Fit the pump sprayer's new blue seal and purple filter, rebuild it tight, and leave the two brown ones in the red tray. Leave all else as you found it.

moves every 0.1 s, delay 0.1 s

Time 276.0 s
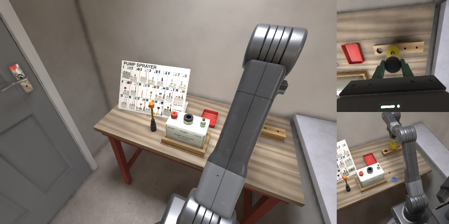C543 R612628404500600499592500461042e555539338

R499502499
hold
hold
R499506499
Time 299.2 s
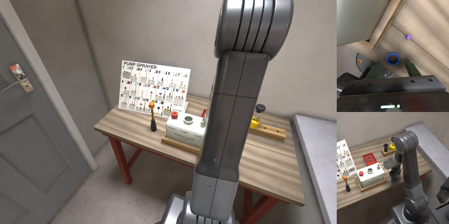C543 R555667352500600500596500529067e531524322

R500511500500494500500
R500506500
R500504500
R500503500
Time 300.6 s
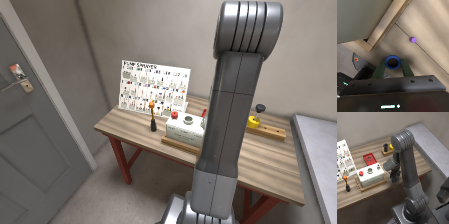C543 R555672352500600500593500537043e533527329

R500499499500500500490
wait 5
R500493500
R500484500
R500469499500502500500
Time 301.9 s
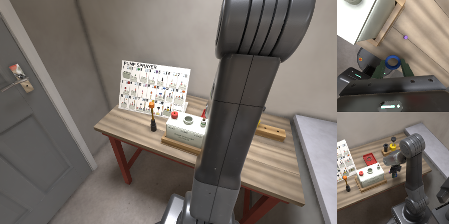C543 R555653352500600500596500529043e528518308

R487451513500517500500
R479458521499518500500
R472465528499518500500
R467474533500518501500
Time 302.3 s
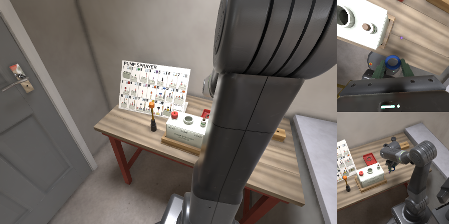C543 R549632358501600500600499503043e523515291

R465481536501518501500
R463489537500517501500
R462496537500517501500
R466506534500514500500
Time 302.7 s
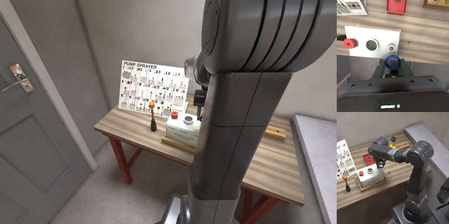C543 R534623373501600500597499476043e521516295

R472516528500509500500
R482520518501505501500
R492519508501502501500
R499513501
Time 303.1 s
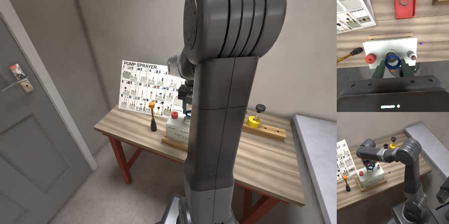C543 R522628385501600500592499461043e517518308

R500507499
hold
hold
hold
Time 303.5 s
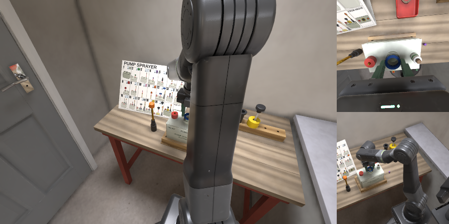C543 R522632385500600500592500461043e516519310

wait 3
R501502500
R501504500
R501504500
R500503499
R500504499
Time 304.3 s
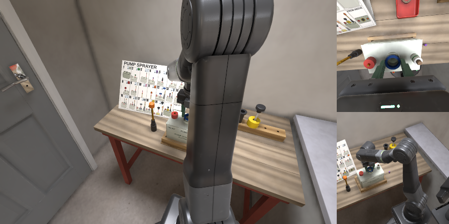C543 R522633385500600500592500461043e516519311

R500504499
R500504499
R500504499
hold
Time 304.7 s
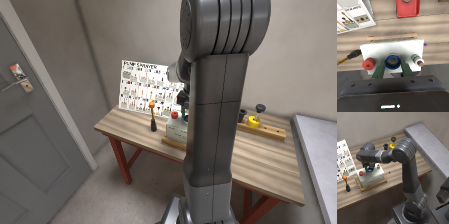C543 R522635385500600500592500461043e516520312

hold
R501501499500500500515
hold
hold
hold
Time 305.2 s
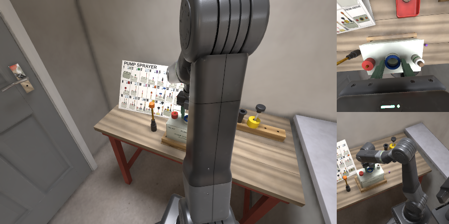C543 R522636385501600500592499461057e516520313

R500500500
hold
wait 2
R500495499
R501489499
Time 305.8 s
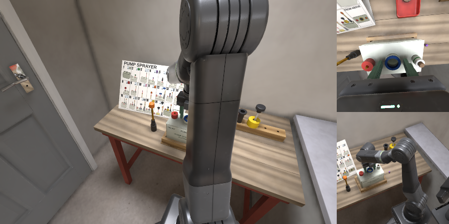C543 R522636385500600500592500461058e516520313

R506477501500502500500
R515468504500504500500
R531473510500508500500
R546486515500512500500
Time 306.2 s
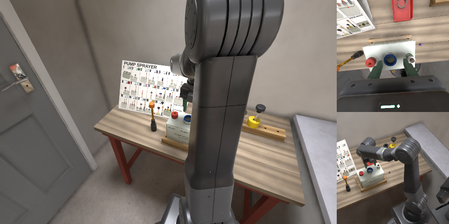C543 R526625387500600500590500457058e518519309

R556501518500515500500
R561512520500518500500
R563518520500519500500
R563521520500519499500
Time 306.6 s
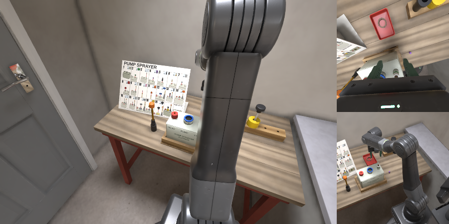C543 R551627396500600500577500436058e525521317

R562522520500519499500
R561522520501519499500
R560521519501517499500
R557520518501515499500
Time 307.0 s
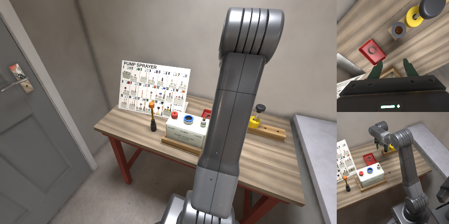C543 R578636404500600500556500417058e537530333

R545520515500510500500
R530518510500504500500
R515513505501501499500
R504508501
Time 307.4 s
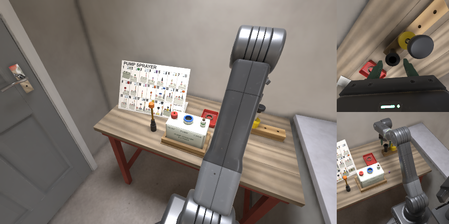C543 R596645410499600499545500411058e549540343

R499506499
R499504499
R500502500
hold
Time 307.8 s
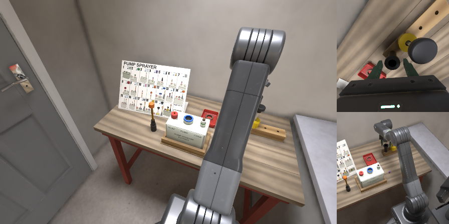C543 R596647410500600500545500411058e550542345

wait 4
R498499499
hold
hold
hold
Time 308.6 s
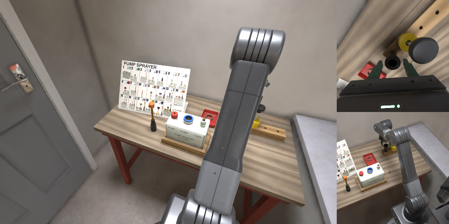C543 R596647410500600500545500411058e549542345

R500500500
R499500500500500500460
R499499500500500500460
R499499499500500500460
R500499499500500500460
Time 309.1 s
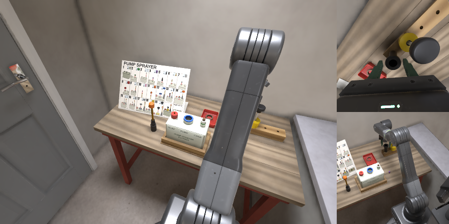C543 R596647411500600500545500411046e549542345

R500500499500500500490
R500500499500500500490
R499499499500500500490
R499494499
R500486500
R500475500
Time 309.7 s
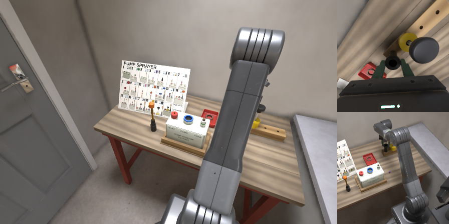C543 R596646411500600500545500411044e549541344

R498468498
R491464496500499500500
R483465494500497500500
R471468490500493500500
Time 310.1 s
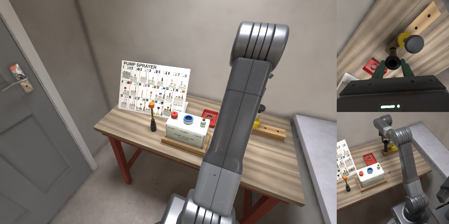C543 R594634410500600500546500411044e547537340

R461472486500490500500
R455476484499487500500
R453480484499485500500
R453482484500485501500
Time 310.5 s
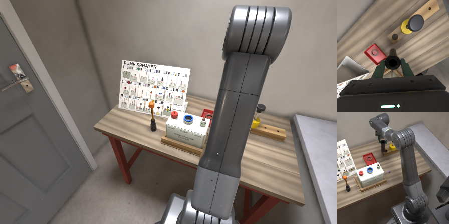C543 R579621405501600500558500419044e537528329

R453482483500486501500
R452482483500486500500
R452482483500485500500
R453482483500485501500
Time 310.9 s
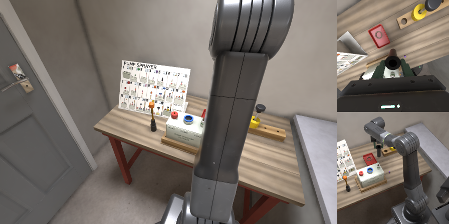C543 R558614398501600500575500434044e527521317

R453482483500485501500
R453482484499486500500
R454484484499488500500
R459489486500492501500
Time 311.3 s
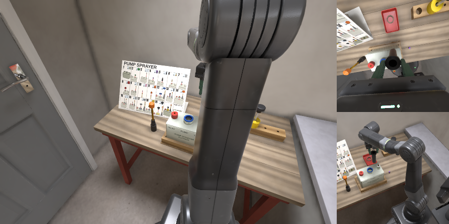C543 R537606391501600500588499453044e521517304

R467495488500495501500
R480503493
R491508497
R498507499
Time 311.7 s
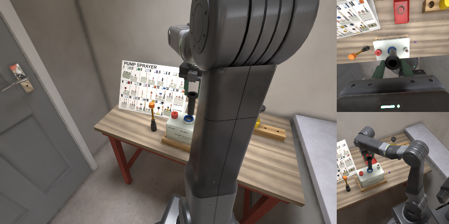C543 R522604386501600500592499461044e519516298

R500504499
R500502499
hold
hold
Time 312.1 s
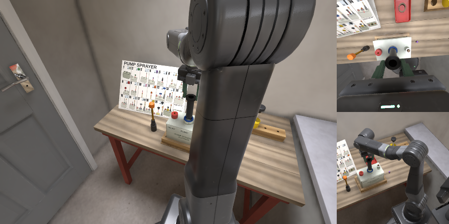C543 R522606386500600500592500460044e518516299

hold
hold
R501500499
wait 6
R500504499
R500507499500499500500
R500506499
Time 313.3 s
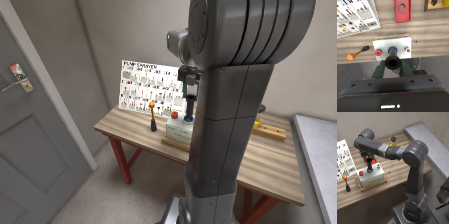C543 R522607386500600500592500460044e518516299

R500504499
R500504499
R500504499
R501503499
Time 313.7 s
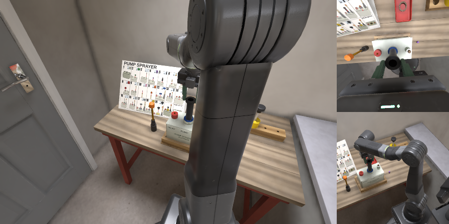C543 R522610385500600500592500461044e518516300

hold
hold
hold
R500506500
R500514500
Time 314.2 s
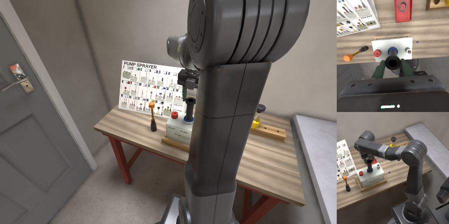C543 R522611385500600500592500461044e518516300

R500526499
R501535499
R501537499
R500534499
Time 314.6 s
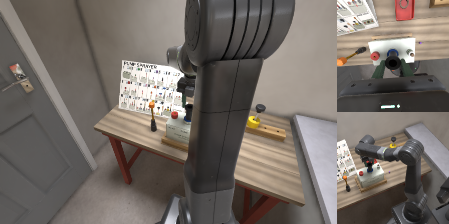C543 R522621386500600499592500461044e517518305

R500525499501500500500
R500515499
R501508499
R501504499
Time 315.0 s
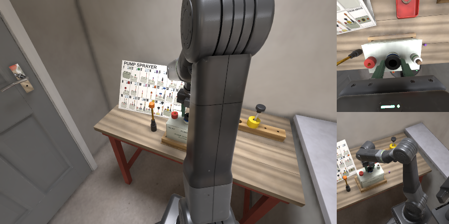C543 R522633385500600500592500461044e516519311

R500502500
R500502500500500500514
hold
hold
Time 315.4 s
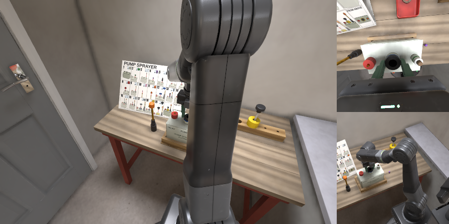C543 R522634386500600500592500461044e516520312

hold
hold
hold
hold
hold
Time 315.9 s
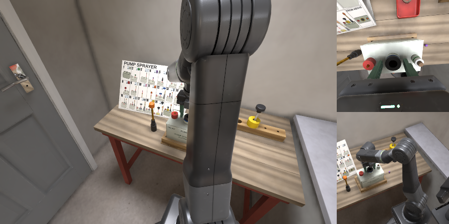C543 R522635386500600500592500461058e516520312

R501494499
R502488499
R510480501
R521476504
R535480506
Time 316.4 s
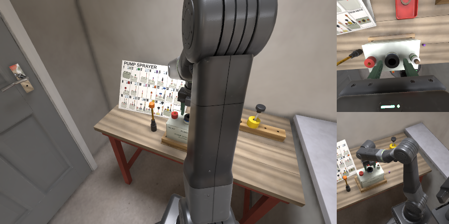C543 R524630386500600500592500461058e517519310

R546488509
R551495510
R551499510
R551501510
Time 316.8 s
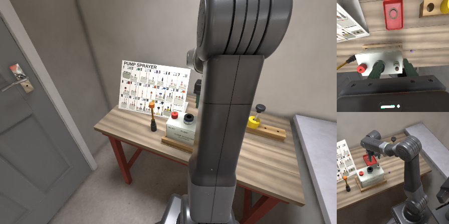C543 R542624390500600500592501461058e523519312

R551501510
R551501510
R551501510
R551501510
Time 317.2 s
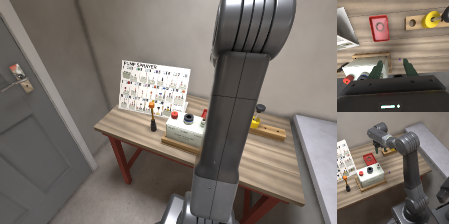C543 R564624395499600500592501461058e531523320

R551500510
R551500509
R551501510
R550502510
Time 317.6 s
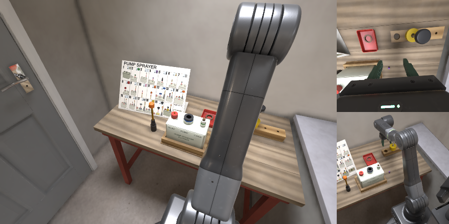C543 R587625399499600500592500461058e541528328

R548504509
R538510507
R526517505
R513522503
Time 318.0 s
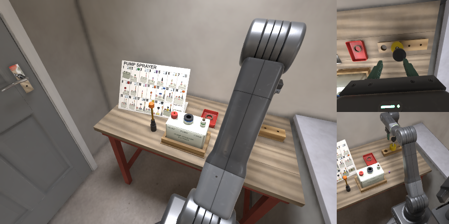C543 R608627404499600500592501461058e552537336

R503524500
R499517499
R499507499
hold
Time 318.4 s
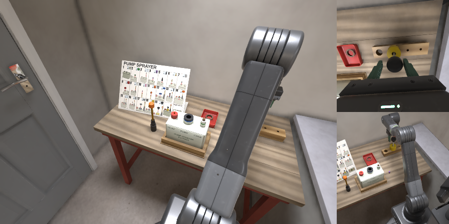C543 R611637404500600500592500461058e556541340

R499500499
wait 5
R499499500
hold
hold
R499499499
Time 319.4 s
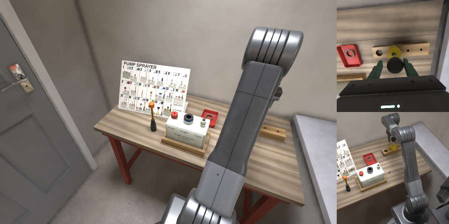C543 R611637405500600500592500461058e556541340

hold
R500499498
R502499497
R503499497500501500460
R502499498500501500460
R500499499500500500460
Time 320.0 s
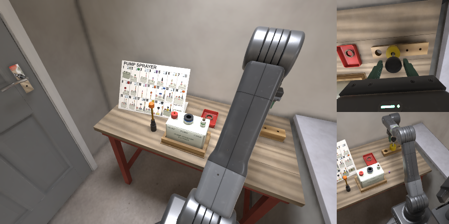C543 R612637404500600500592500461058e556541340

hold
R499499499500500500460
R499500499500500500490
R499496499500500500490
R499490499500500500490
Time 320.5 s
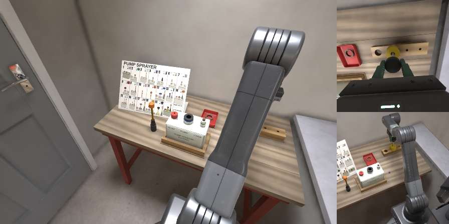C543 R612637404500600500592500461042e556541340

R499486499
R500486500
R500489500
R499492499
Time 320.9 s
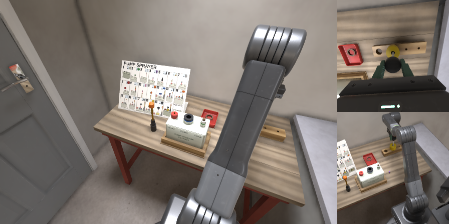C543 R612633404500600500592500461042e555539339

R499495499
hold
hold
hold
hold
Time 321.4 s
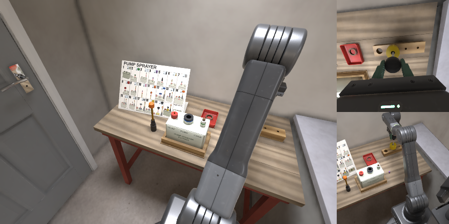C543 R612631404500600500592500461042e555539338

hold
R500490499
R499480499500499500500
R492472498500496500500
R482469496500490500500
R469469493500478500500
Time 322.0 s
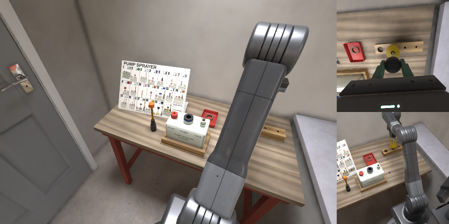C543 R611624403500600500593500463042e553537336

R459473491500466500500
R455478491500457500500
R456482491500453500500
R457485491500452500500
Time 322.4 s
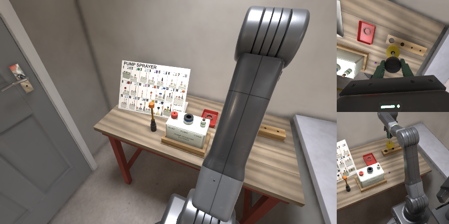C543 R595612400500600500599500511042e543528327

R457485491500451500500
R457485491500451500500
R457485490500452501500
R457486490499452501500
